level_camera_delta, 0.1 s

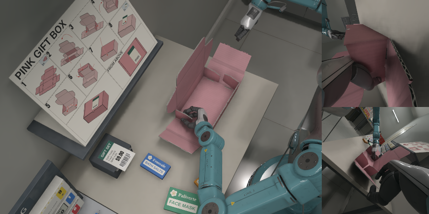R 238 1261 993, -31 95 -6, -56 -23 -79, 12, tips 18 28 106, 18 66 108, 6 43 74. L 2 1347 681, -74 56 36, -47 -6 -88, 0, tips 16 -39 122, 22 -51 124, 4 -52 123. Base. Camera 1377, -6 88 48, 100 7 0

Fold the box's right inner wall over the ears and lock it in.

R516517522499501500499t500500500i500500500m500500500 L498508499501500502500t501483493i498512495m500503499
